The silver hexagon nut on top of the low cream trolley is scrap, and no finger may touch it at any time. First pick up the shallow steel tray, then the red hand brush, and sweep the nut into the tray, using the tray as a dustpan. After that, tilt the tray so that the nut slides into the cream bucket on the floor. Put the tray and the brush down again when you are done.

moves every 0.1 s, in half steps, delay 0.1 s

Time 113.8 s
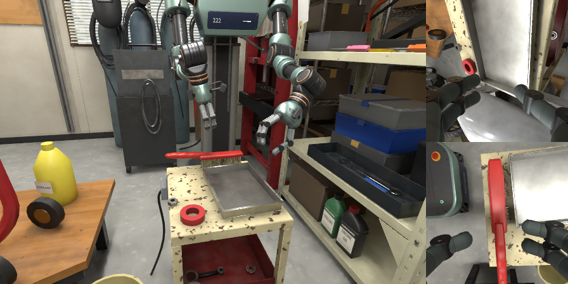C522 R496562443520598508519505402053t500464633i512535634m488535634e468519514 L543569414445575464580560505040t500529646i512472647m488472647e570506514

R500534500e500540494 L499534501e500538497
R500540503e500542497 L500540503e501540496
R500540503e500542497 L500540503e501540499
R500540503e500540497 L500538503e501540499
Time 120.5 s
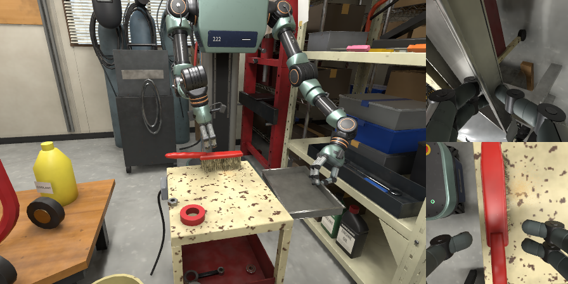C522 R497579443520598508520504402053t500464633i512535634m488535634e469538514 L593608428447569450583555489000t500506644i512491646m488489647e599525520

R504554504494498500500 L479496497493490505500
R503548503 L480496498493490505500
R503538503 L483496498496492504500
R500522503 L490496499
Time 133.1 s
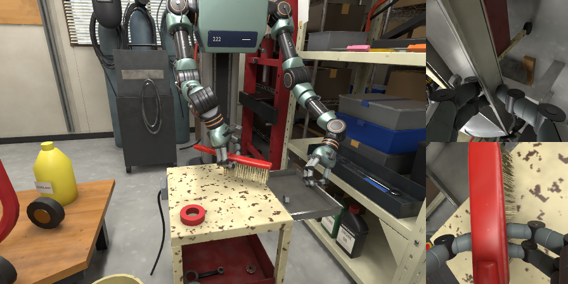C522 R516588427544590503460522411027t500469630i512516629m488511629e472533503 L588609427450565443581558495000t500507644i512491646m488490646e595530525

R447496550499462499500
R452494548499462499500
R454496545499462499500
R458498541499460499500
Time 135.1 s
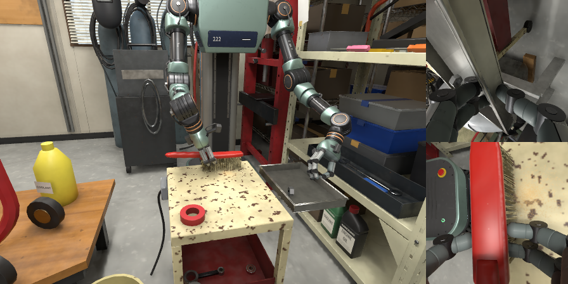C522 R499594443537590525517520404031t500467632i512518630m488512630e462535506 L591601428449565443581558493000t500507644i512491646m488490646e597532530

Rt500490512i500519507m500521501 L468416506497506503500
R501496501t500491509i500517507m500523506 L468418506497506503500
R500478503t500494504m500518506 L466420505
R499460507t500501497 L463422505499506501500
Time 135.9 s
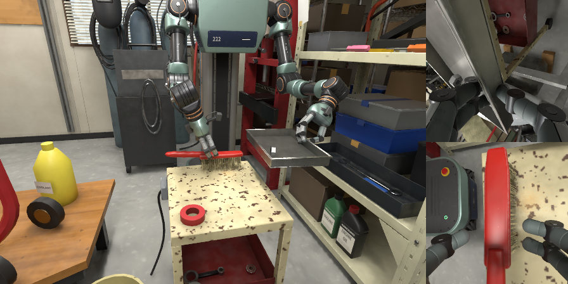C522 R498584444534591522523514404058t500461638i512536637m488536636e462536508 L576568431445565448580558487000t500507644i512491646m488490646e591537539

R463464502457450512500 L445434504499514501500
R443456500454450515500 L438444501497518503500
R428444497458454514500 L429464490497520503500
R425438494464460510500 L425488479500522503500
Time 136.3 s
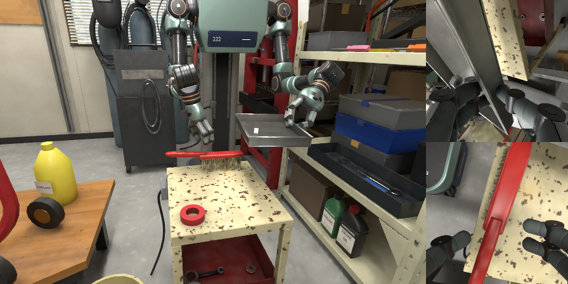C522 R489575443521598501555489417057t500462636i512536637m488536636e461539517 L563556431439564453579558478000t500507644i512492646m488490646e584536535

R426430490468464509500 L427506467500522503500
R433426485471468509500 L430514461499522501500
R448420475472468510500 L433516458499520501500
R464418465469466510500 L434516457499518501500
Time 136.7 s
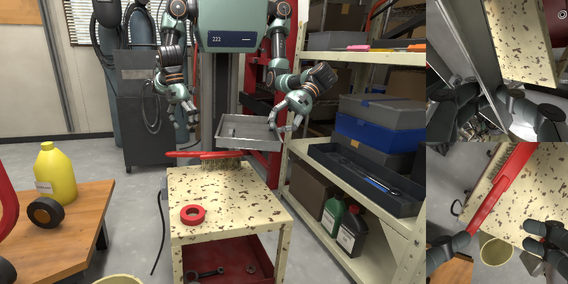C522 R473558439516597480577475442057t500462636i512536637m488536636e440536518 L546558422432565465573558464000t500507644i512492646m488490646e573529521

R496428451469466510500 L437516454499516501500
R531448442471468509500 L438514455499514501500
R558476442475472507500 L442510456500514503500
R567502452478476507500 L448506462500512503500
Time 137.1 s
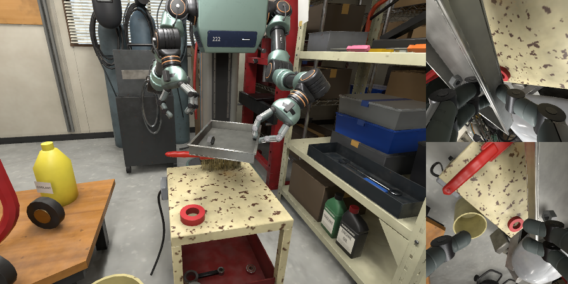C522 R475547428517592465589471465057t500462636i512536637m488536636e441535513 L533562413429565473569558456000t500507644i512492646m488490646e570522511

R549522472482482505500 L463502472499508501500
R528526487489488503500 L472502483499506501500t500485493m500526483
R510518498493496502500 L485498492
R504506501
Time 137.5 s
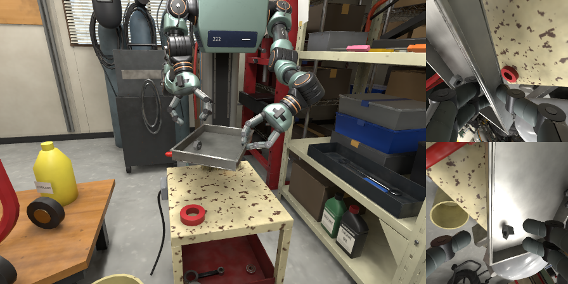C522 R484552422518589458593471479057t500462636i512536637m488536636e456538515 L525564407427565477566558452000t500507644i512492646m488490646e569509498

hold
R501496501500500500500
hold
R500498503
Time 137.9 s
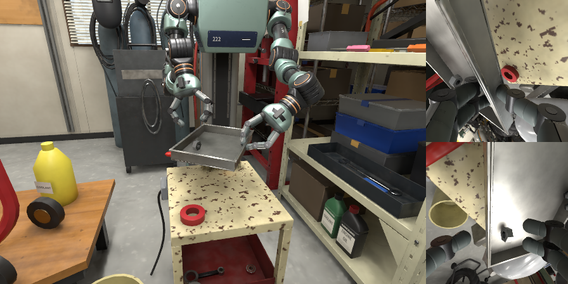C522 R485552422518588457593471479057t500462636i512536637m488536636e457538515 L526564407427565477566558452000t500507644i512492646m488490646e569509498

hold
R502498504 L503494505
hold
hold
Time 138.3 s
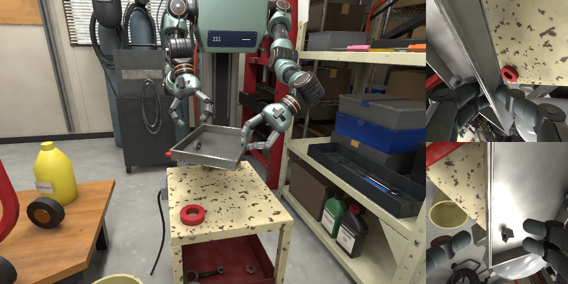C522 R485552422518589457593471479057t500462636i512536637m488536636e457538515 L526564407427565477566558452000t500507644i512492646m488490646e569509499

hold
R500516494499498501500t500504495i500495494m500495494
R498534487499496504500
R501542487499496504500t500504495i500496495m500495495
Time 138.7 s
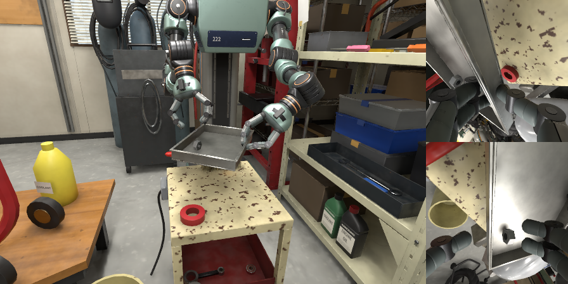C522 R484556421518589457594472481050t500465632i512532632m488532632e457538515 L526564407427565477566558452000t500507644i512492646m488490646e569509499

R502542491i500496499m500496499
R501542496t500502499i500495500m500495500
R501534499t500502500i500495500m500495500
R503518500t500503500i500495500m500495500
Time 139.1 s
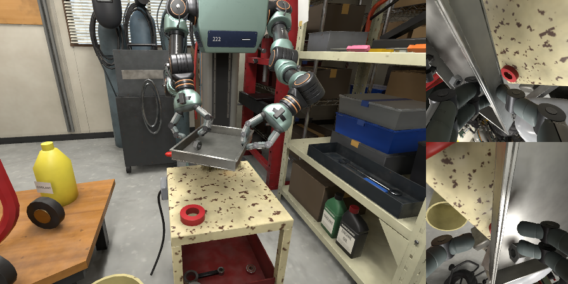C522 R485565419517589457594473482042t500468629i512527631m488527631e458539517 L526564407427565477566558452000t500507644i512492646m488490646e569509499

R501504501t500503500i500495500m500495500
Rt500507500i500495500m500495500
Ri500495500m500495500
Ri500495500m500495500
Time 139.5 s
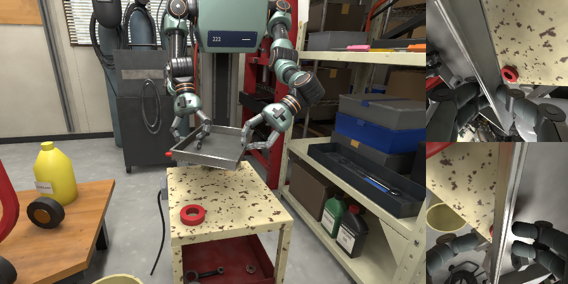C522 R485566419517589457594473482031t500474630i512522631m488521631e458539518 L526564407427565477566558452000t500507644i512492646m488490646e569509499

Rt500503500i500495500m500495500
Rt500503500i500495500m500495500
Rt500504500i500495500m500495500
Rt500505500i500495500m500495500
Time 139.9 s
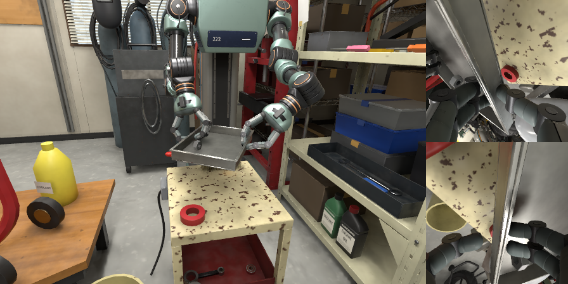C522 R485566419517589457594473482021t500478630i512516631m488516631e458539518 L526564407427565477566558452000t500507644i512492646m488490646e569509499

R501498501t500505500i500495500m500495500
Rt500505500i500495500m500495500
Rt500505500i500495500m500495500
Rt500505500i500495500m500495500
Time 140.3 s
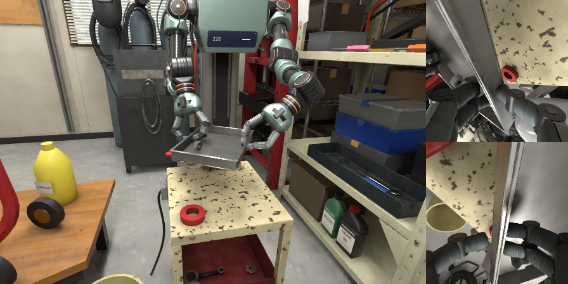C522 R485566419517589457594473482010t500484630i512510631m488510631e458539518 L526564407427565477566558452000t500507644i512492646m488490646e569509499

Rt500505500i500495500m500495500
Rt500505500i500495500m500495500
Rt500505499i500499499m500500499
Rt500502499i500500499m500501499
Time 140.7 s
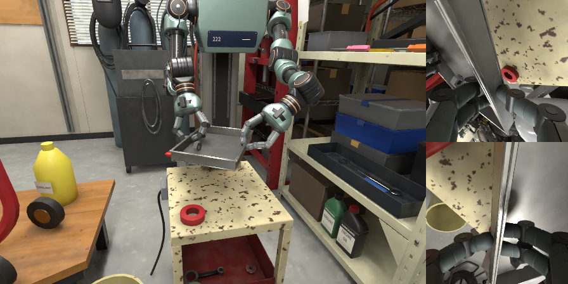C522 R485566419517589457594473482002t500489630i512508631m488508631e458539518 L526564407427565477566557452000t500507644i512492646m488490646e569509499

Rt500505496i500495497m500494497
Rt500510493i500489494m500489494
Rt500514490i500486492m500486492
hold
Ri500487492m500487492
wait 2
L500496503501500501500t500492497i500508497m500514493
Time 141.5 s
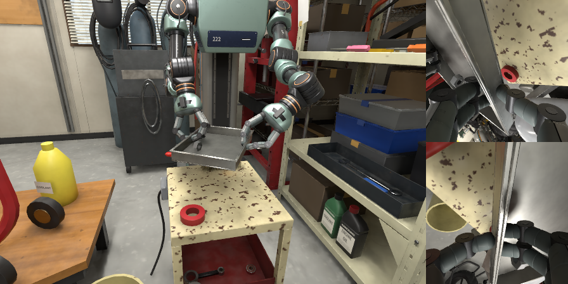C522 R485566419517589457595473481000t500489630i512506631m488506631e458539518 L526564407427565477566557452000t500507644i512492646m488490646e569509499

Lt500501500i500501500m500501500
Lt500502500i500499500m500499500
Lt500503500i500497500m500498500
Lt500504500i500496499m500497499
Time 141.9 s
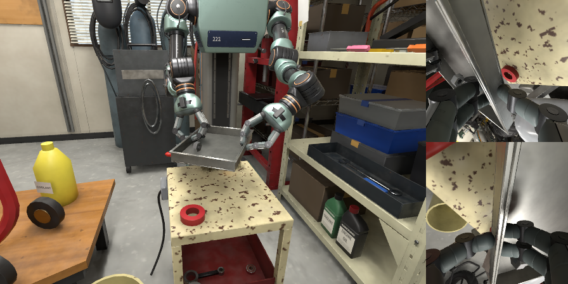C522 R485566419517589457594473481000t500489630i512506631m488506631e458539518 L526564407427565477566558452004t500509644i512489647m488487647e569509498

Lt500509500i500492499m500492499
Lt500519501i500484500m500483500
Lt500519501i500483501
hold
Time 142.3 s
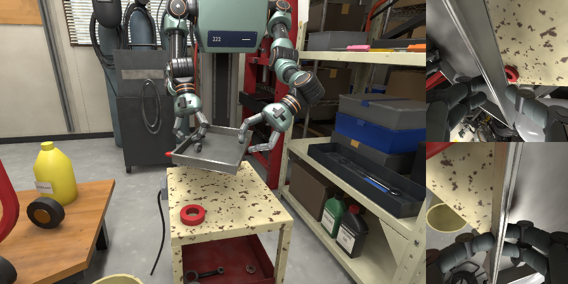C522 R485566419517589458595473482000t500489630i512506631m488506632e458539518 L526564407427564478566558452034t500526645i512476646m488474647e569509498

Lt500506500
hold
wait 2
Ri500488493m500486490
L503486505
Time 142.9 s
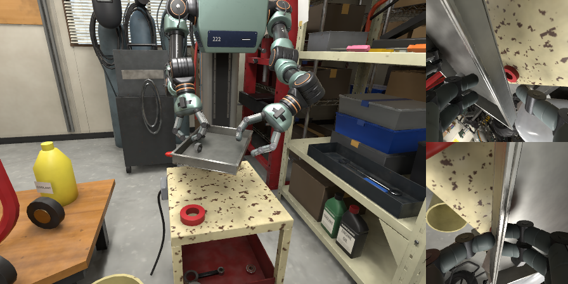C522 R485566419517589457595473482000t500489630i512506631m488506632e458539517 L526564407427564478566558452045t500532645i512470647m488470647e569509498

L507466504
L510448504
L514438505497502500500
L519426503494504500500
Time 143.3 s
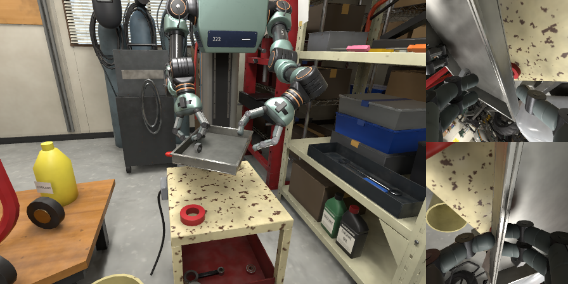C522 R485566419517589457595473482000t500489630i512506631m488506632e458539517 L527558407427564477566558452045t500532645i512470647m488470647e569511500

L521414497489504503500
R497498500501504499500 L520402496485506505500
R493500496504510498500 L521394500482510505500
R485504492510516498500 L523394504480512504500
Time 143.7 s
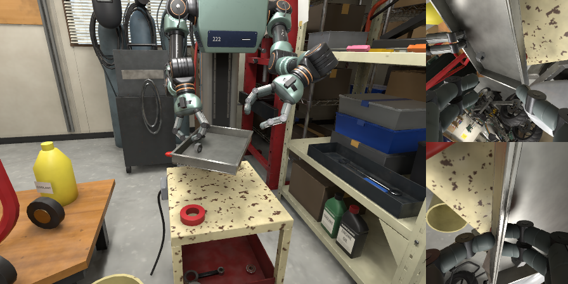C522 R485567419516589458594473480000t500489630i512506631m488506632e458539517 L531540407425562475564555446045t500532645i512470647m488470647e570512501

R480506490515524498500 L523396510479512503500
R477506487517530496500 L518410513482510502500
R477506487517532496500 L512430514486508501500
R474504487517532496500 L508456512492506500500
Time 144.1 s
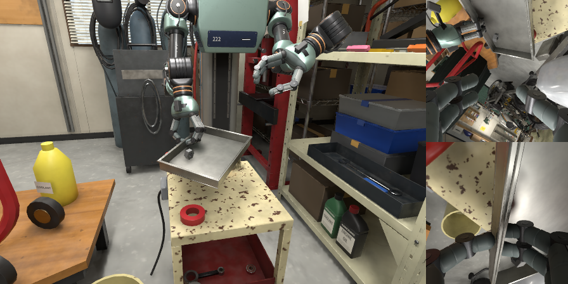C522 R480569416511593465589476462000t500489630i512506631m488506632e458537511 L535519408422557473558548434045t500532645i512470647m488470647e573511499

R474500487515534498500 L503480508
R475496486515534498500
R475494486515534498500 L501498501
R475492486513536498500
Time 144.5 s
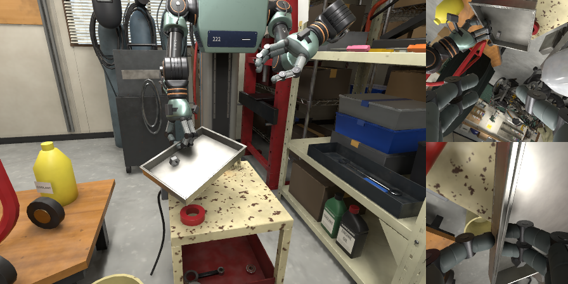C522 R475570413505597476577481439000t500489630i512506631m488506632e457533503 L536513409421556473556545431045t500532645i512470647m488470647e573510499

R477492487511536499500
R477490487511534499500
R478486486510536498500
R478486486507536498500
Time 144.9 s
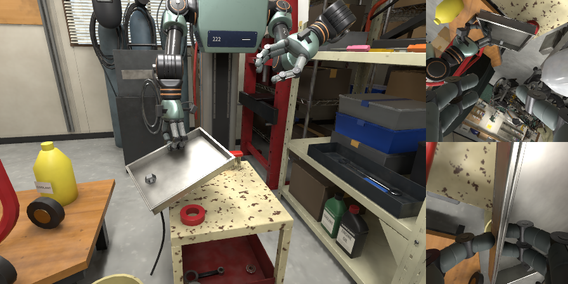C522 R469569410500599486557489419000t500489630i512506631m488506632e456529495 L536513409421555473556545431045t500532645i512470647m488470647e573510499

R478484486506536500500
R478482486506536500500
R479482484507536498500
R481482483504536498500m500485488
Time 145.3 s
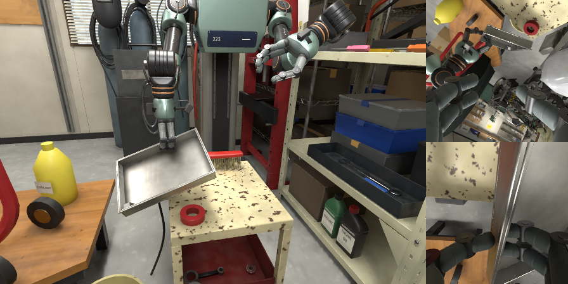C522 R464567406498600494530495405000t500489630i512507631m488507632e454522486 L536513409421556473556545431045t500532645i512470647m488470647e573510499

R481480483504538498500
R482478484504538498500
R483476482501536499500
R483476480499536499500
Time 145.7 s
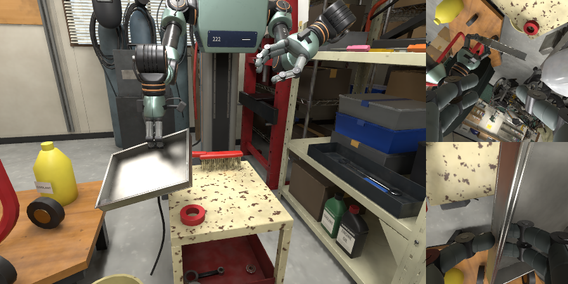C522 R460564402498600499506499400000t500489630i512507632m488506632e454518481 L536513409421556473556545431045t500532645i512470647m488470647e573510499

R485476478497538497500
R487476478498538496500
R487476478497538495500
R489476477497538495500
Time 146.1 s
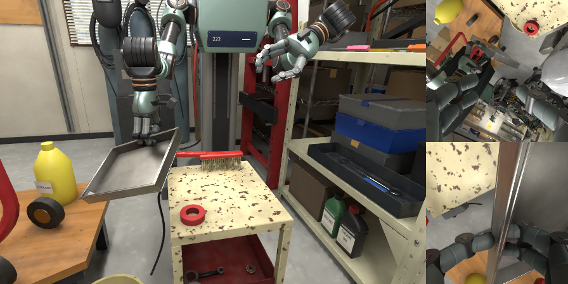C522 R457560397501600500478500403000t500489630i512507632m488506632e452513476 L536513409421556473556545431045t500532645i512470647m488470647e573510499

R490478475497536495500
R491476474494536495500
R493476472493536493500
R494474471492536490500
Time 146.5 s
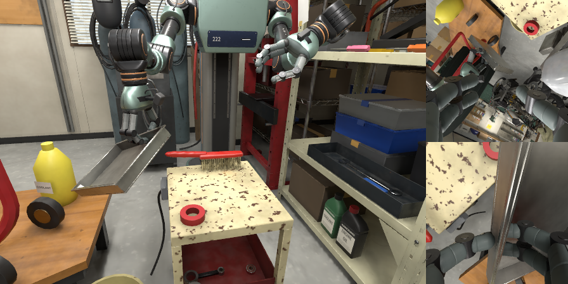C522 R454556391506600497449501414000t500489630i512507632m488506632e450506471 L536513409421556473556545431045t500532645i512470647m488470647e573510499

R494474468491536489500
R497476468491534489500
R497476468491534489500
R497472465489534488500
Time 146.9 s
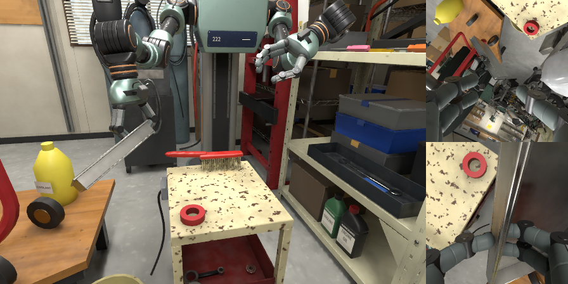C522 R454552384513599491431502428000t500489630i512507632m488506632e449501469 L536513409421556473556545431045t500532645i512470647m488470647e573510499

R498472463488534486500
R499472462486532485500
R499470462486532485500
R499470462486530485500
